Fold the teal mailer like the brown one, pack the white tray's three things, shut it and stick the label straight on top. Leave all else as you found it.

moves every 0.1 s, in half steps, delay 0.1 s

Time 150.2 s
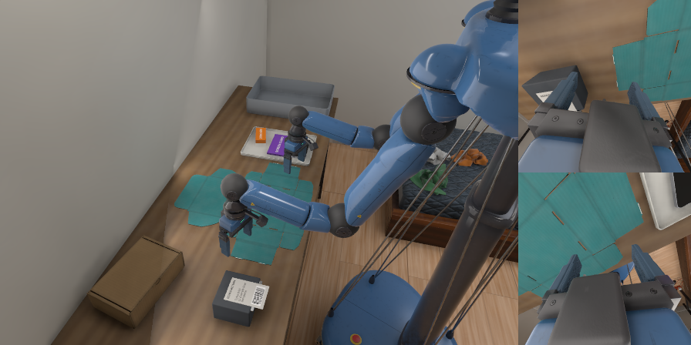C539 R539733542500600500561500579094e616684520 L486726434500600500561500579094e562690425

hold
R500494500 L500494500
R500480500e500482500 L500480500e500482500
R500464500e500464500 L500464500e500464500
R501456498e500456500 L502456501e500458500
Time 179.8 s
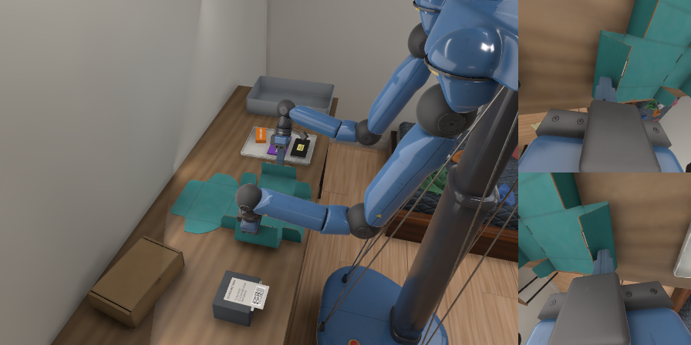C539 R524732539491594466524535591000e602682527 L501732453508594533524466591000e574683417

R490500462486500504500 L510500538516500496500
R496504478491500502500 L506504522509500498500
R504506516502500499500 L496508484498500501500
R516510561514500496500 L484510439486500504500
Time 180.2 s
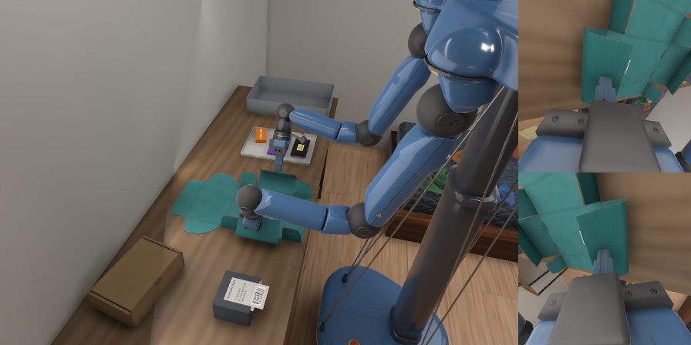C539 R522732534489591460523542588000e602682527 L502732458511591540523458588000e574683418

R521516583522500494500 L477516417478500506500
R523522587529500493500 L477522413471500507500
R521516581527500493500 L481516420473500507500
R517502567522500494500 L483502433478500506500
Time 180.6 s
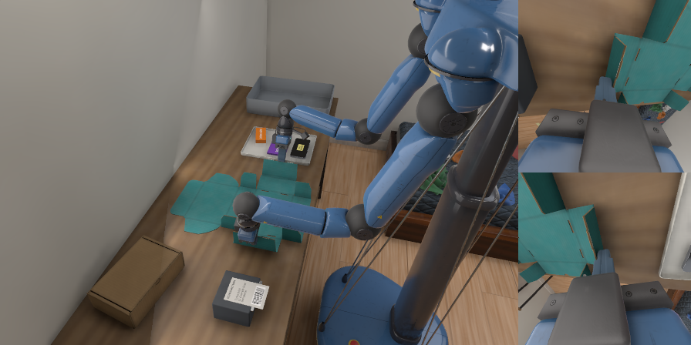C539 R527736550493597475525526593000e602682529 L498736442507597525525474593000e573683416

R511470534520500503500 L493468465485500510500
R505436497517502513510 L504434499490500520510
R483440470510500507508 L532446526499498533508
R456470459505500495513 L558478539506494545513
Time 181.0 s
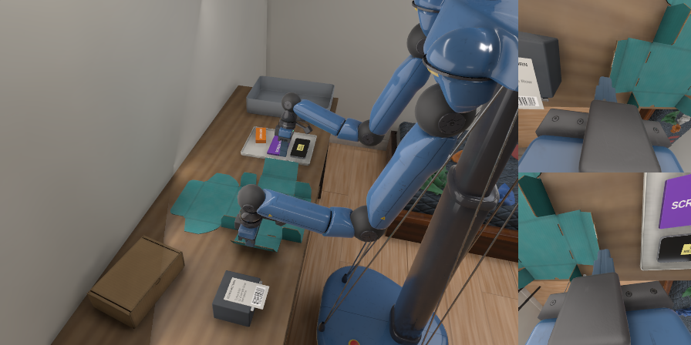C539 R528727555489599488525514596000e605683528 L497727437494599516527486595000e576684416

R436490453502500486500 L571500545509492550500
R431494450500500484509 L572504547510494553519
R431494450500498485500 L570502547510494553500
R432494452500498485506 L571500545510494553507
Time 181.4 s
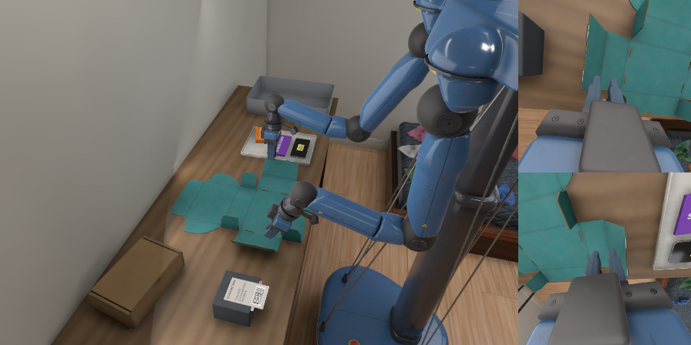C539 R514725544500599489525510596018e592679528 L513727447457588520526491596019e608686409

R439494458501500488500 L568498538511494549500
R450498465500500492500 L560500531510496540500
R454502471500500492500 L554506530507498533500
R448518479500500494500 L556520524507498527500
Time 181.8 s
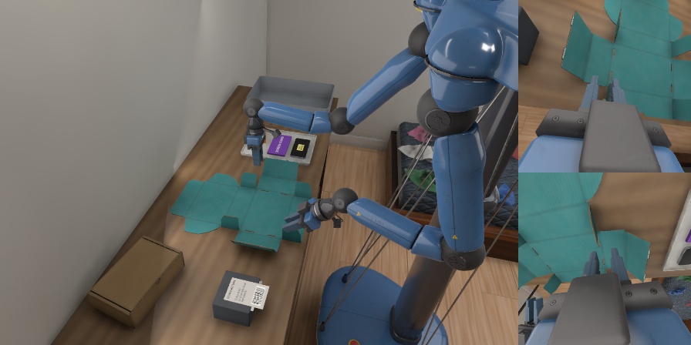C539 R501724535509599490526508596024e576670527 L527727454430567523525493597024e627679390

R443538488 L559540512505500518500
R457536496501500498500 L546538507503500511503
R482516499 L520516502
R498502501 L504502499
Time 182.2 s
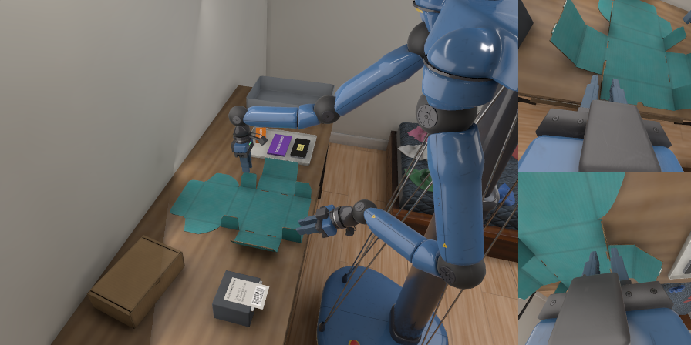C539 R491731533512599490526506596024e563659527 L537733457422557525526493596024e619676375

hold
L502500501500500500503
R500500500
hold
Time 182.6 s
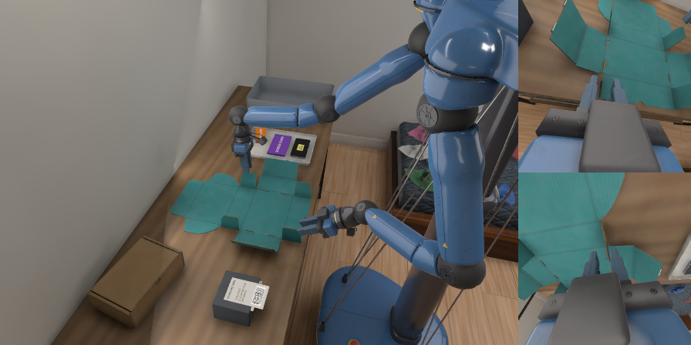C539 R491730533512599490526507596024e562658527 L538733457422557525526493596027e618676374

hold
hold
hold
hold
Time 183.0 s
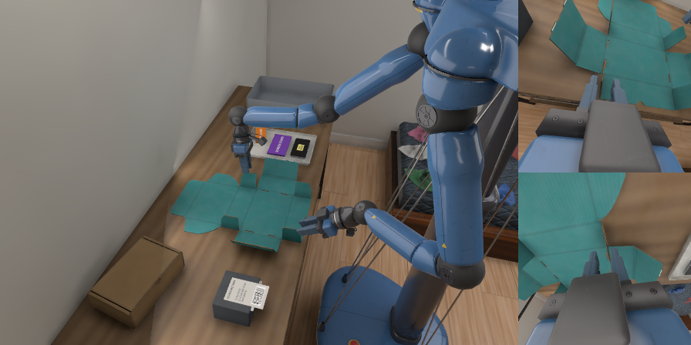C539 R491731533512599490526507596024e562658527 L537733457422557525526493596027e618676374

hold
R502516499 L486508504500500500497
R505534495500500500497 L471518507500500500495
R505540495 L466522509
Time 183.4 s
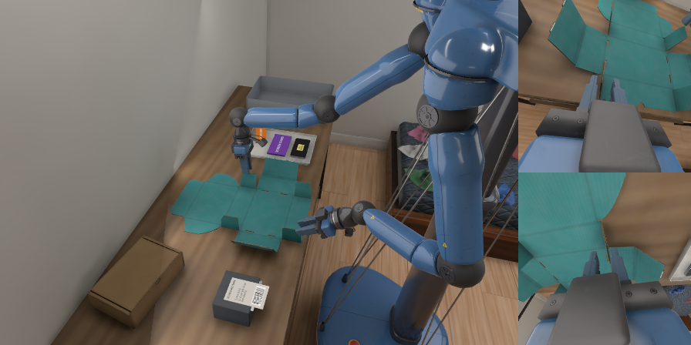C539 R492733533512599490526507596024e562658527 L535735458422557525526493596027e619676376

R505536497 L471522508
R503522497 L484512506500500500478
hold
R501498498500500500479 L501500498
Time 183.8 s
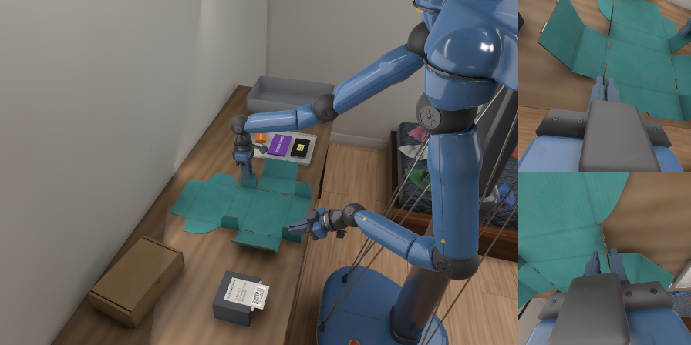C539 R492740532512599490526507596021e561657526 L530738459422557525526493596003e620679382

hold
hold
R500500500499500502500 L498500501499500496500
R502498499506500510500 L491496502495498482500
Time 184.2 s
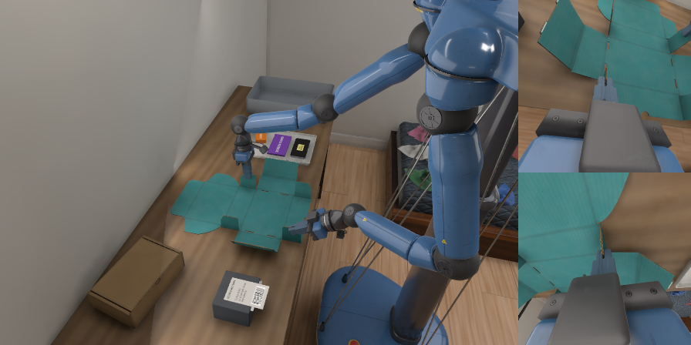C539 R492739532512599490526507596002e561657526 L530738459422557525526493596002e620679382

R510494494513500520500 L482494503490498468500
R515492492519502530500 L474494505488498455500
R520492489521504535500 L469494508486498446500
R520494487525504538500 L464498511484498439500
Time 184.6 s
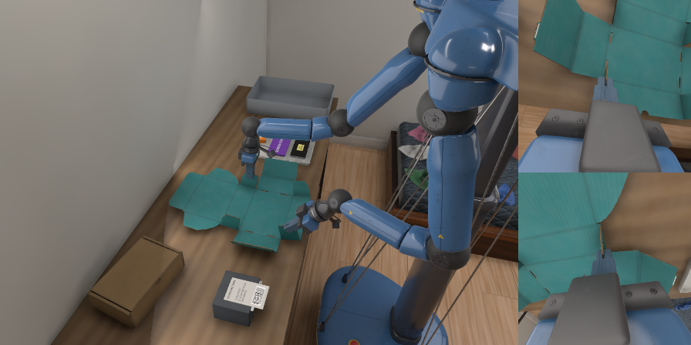C539 R495738530493600502526500596002e575670522 L526737460441579520524494597003e620682392

R523496486526504540500 L457502511482498431500
R525498486523504544500 L455508512481498426500
R524500488517502544500 L457516513482496431500
R524502490511498543500 L462520510483496435500
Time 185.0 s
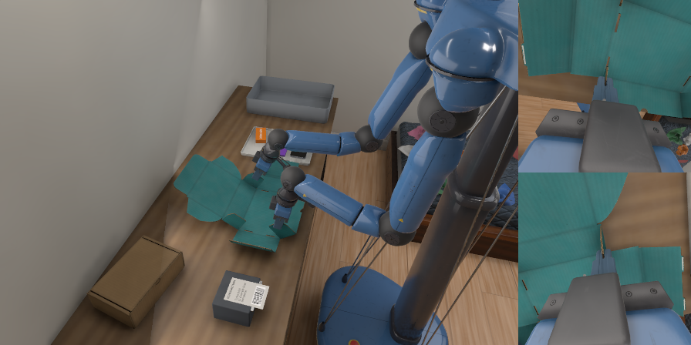C539 R500737528462590522533491594002e599682516 L518737462491599507522495597003e595686415

R521502493509496536500 L469524508484496446500
R516504494508498531500 L476524506486498454500
R512504493506498524500 L484520504489498466511
L493514502
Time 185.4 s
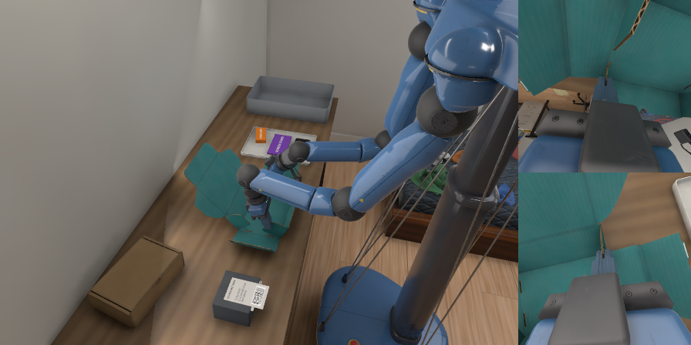C539 R505737527440575528535493594002e618686516 L512740464533594496521497598002e566679429

R501500496
hold
L502504499499498502500
hold
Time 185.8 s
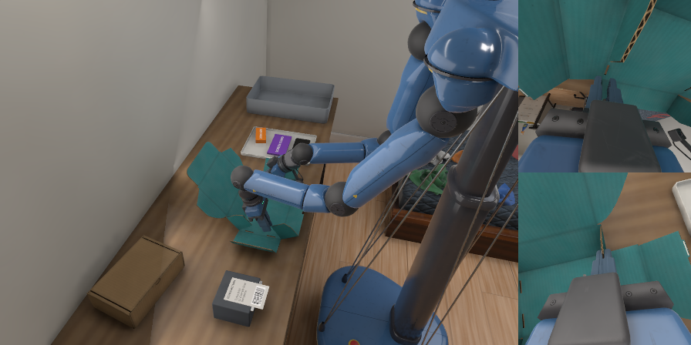C539 R505737526438573527534494594002e621686516 L511741464536593495520498598014e561676432

L498490499501500511500
L493468502505504528500
R500500500501500502500 L493450502507506541496
L479442507508506546500
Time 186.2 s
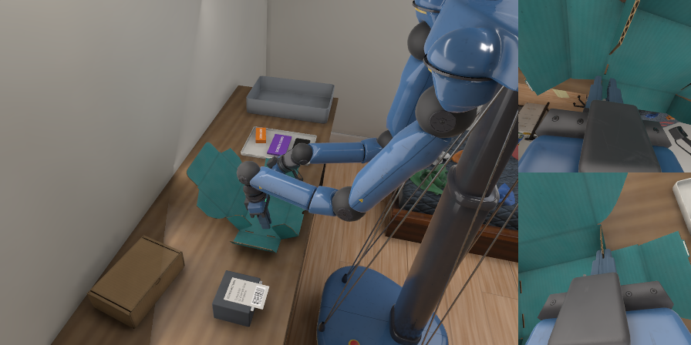C539 R505737526438573527534494594002e621686516 L510736464522598497522498598014e566679430

L459440512507508543492
L433458517503506526500
L413484521501502504489
L424508518499500496500
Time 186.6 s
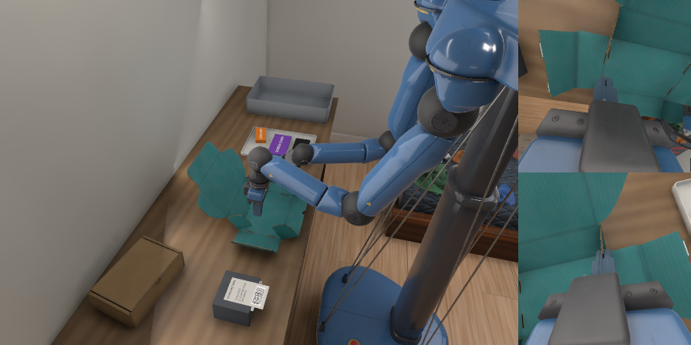C539 R505737526437573528534494594002e621686516 L499726467497600501526500596000e572681428

L454524510499500496500
L481528503
R502500501499500502512 L498522501
L502514501
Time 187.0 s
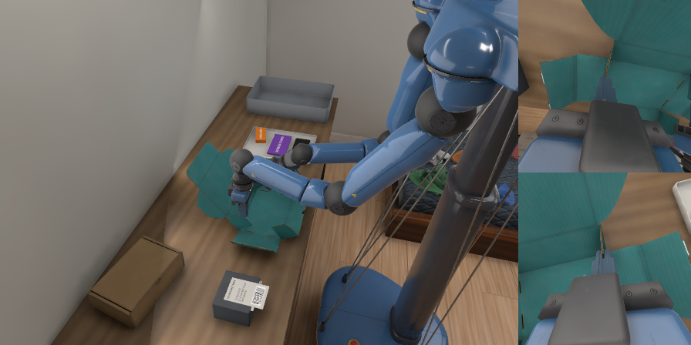C539 R505737526437573527534493594002e621686516 L490731469500600500526500596000e561676432

hold
hold
hold
L504510499
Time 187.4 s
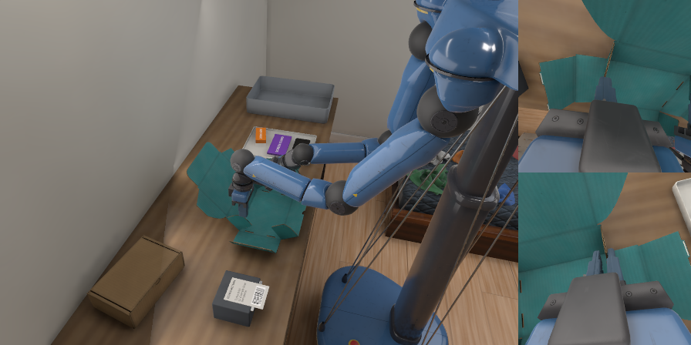C539 R505737526437573527534494594014e621686516 L490731470499600500526500596000e561676432

R500496500
R521470498494492492500 L507512498
R549438495489480480509 L511514499
R556436493497458472500 L519518497
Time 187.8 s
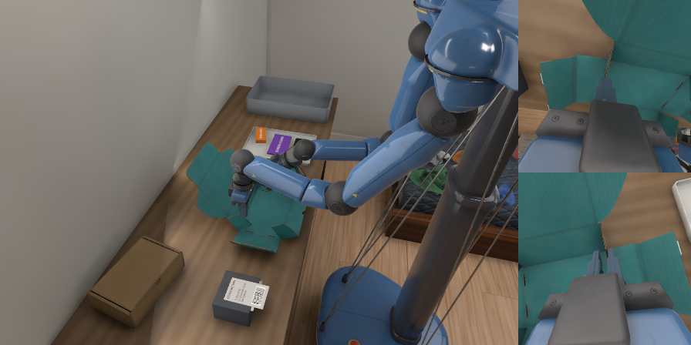C539 R509733526439576522529495596021e623686516 L490731469499600500526500596000e561676432

R553458488509434467507 L531522494
R545478488518422466500 L535526493
R538492490522418467506 L533526493
R536496491524418467500 L531526494
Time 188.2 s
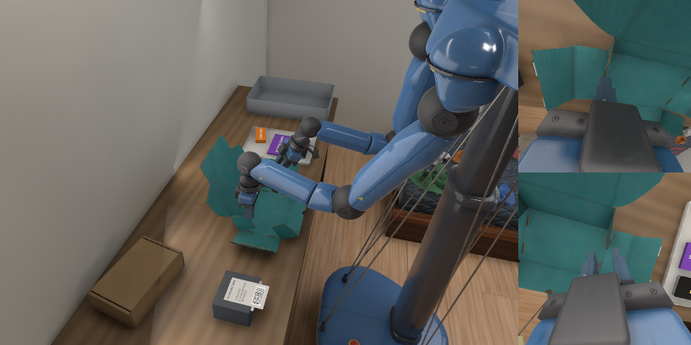C539 R520724523454589502478486596035e626686517 L496733469499600500526500597000e565678431

R538496492523418469507 L529528493
R540496492523418469500 L526530495
R538496496523420469505 L522528494
R541514495521428470500 L513522497
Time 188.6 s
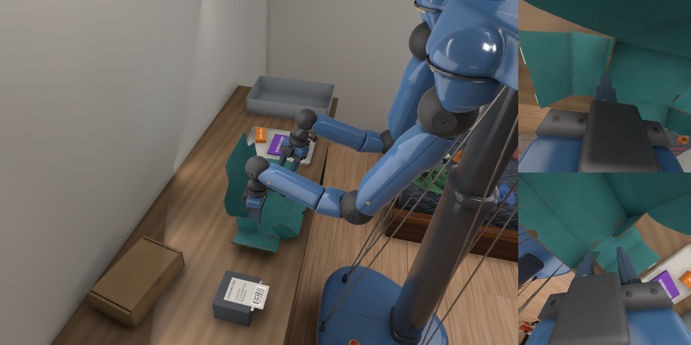C539 R530723521477597497422483561048e621686517 L502736467499600500526500597000e571681428

R541532495517438476500 L504514499
R530526496510462486500
R513510497504486495500
hold
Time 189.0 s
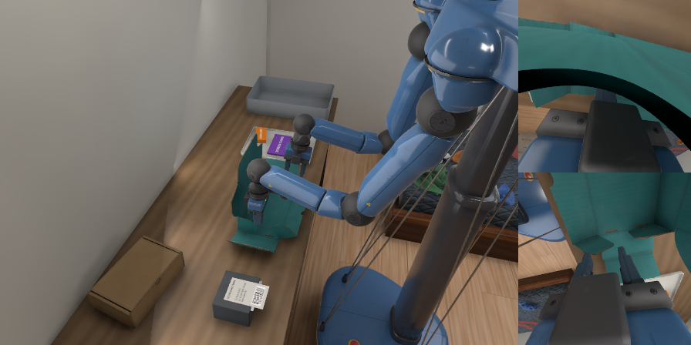C539 R537728520491600502404491526048e620686517 L503738467500600500526500596000e572681428

R498500501
hold
R496514499500504500500
R497530497500508500500
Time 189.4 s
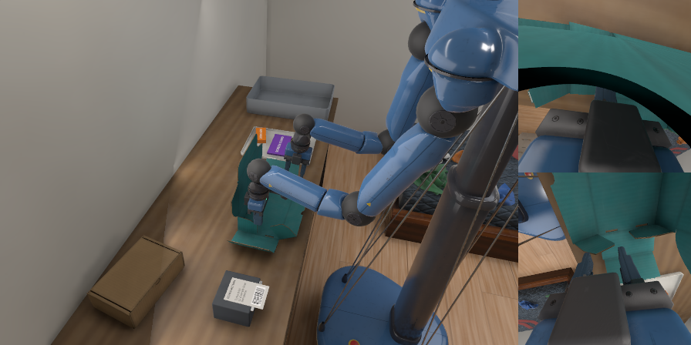C539 R537729520492600502404492527048e620686517 L503738467500600500526500596000e572681427

R494526498
R489514501
R478514506
R466516509
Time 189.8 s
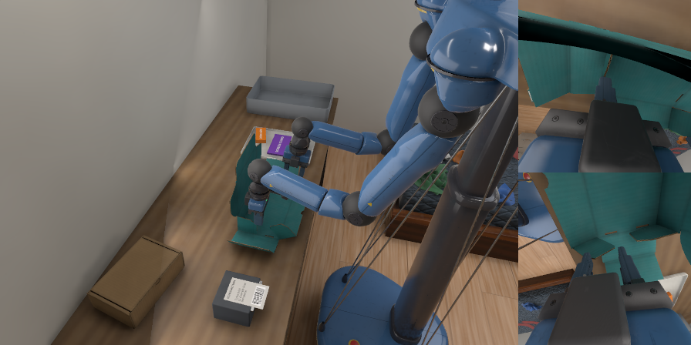C539 R535731520492600502405492529049e619686517 L503738467499600500526500596000e572681428

R459518512
R459522512
R460526510
R462528508
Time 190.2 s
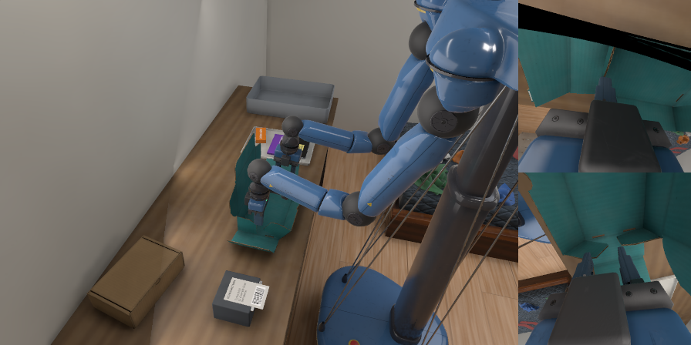C539 R527731523492600502405492529047e611685517 L503738467500600500526500596000e572681427

R467530507
R471530507501500502489
R482530503
R496528501 L498502499500500500526
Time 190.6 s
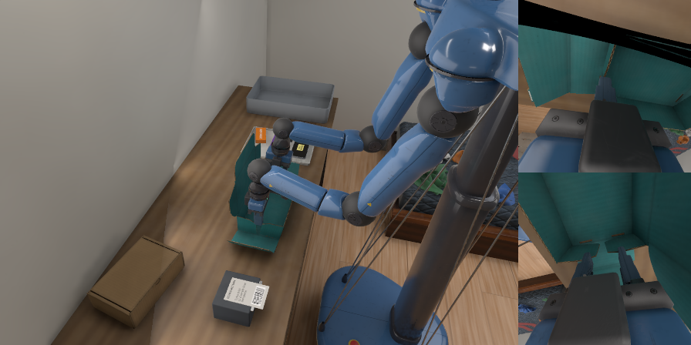C539 R519734524492600502404492528048e603683518 L503738467499600500526500596000e572681427

R500528500 L498476491500500500500
R495524503501502504500 L495442480499500502540
L486440454502502509540
R499518502 L481462426504506514531
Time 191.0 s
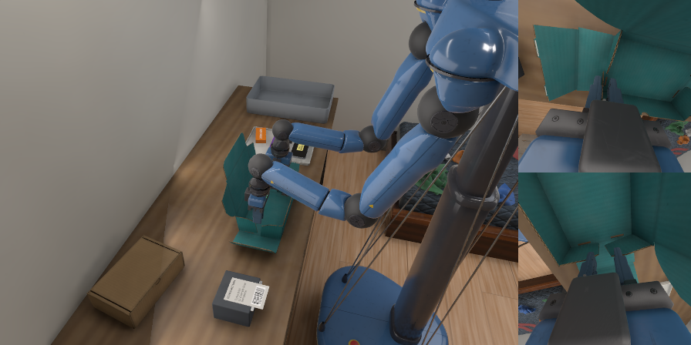C539 R519736524492600502405492529034e603683518 L502729463496600501527500596022e573682426

L474482414506504510500
L469496410505502504500
L468504412504502499500
L468508414505500497500
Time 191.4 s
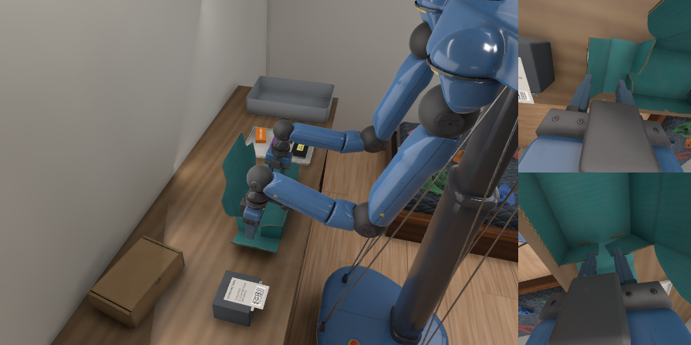C539 R519736524491600503405490529034e604683518 L497726444490599506530497595046e577684419

L469516419505500495500
L472530428505500495500
L482550460505500491500
L493568494505500489500
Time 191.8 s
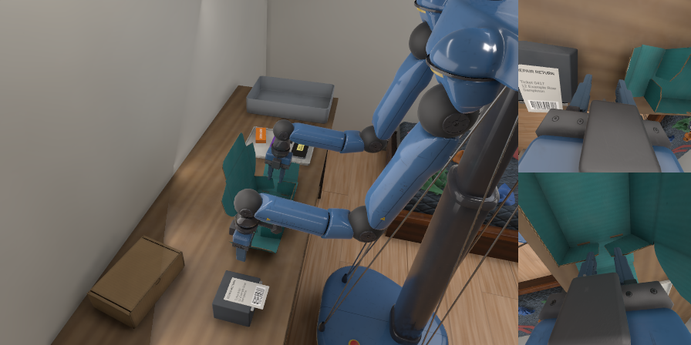C539 R519736524491600503405490529035e604683518 L491731427494599511529491595046e574683415

L501576513504500487500
L503574519504500487500
L500548515504500493500
L499518504
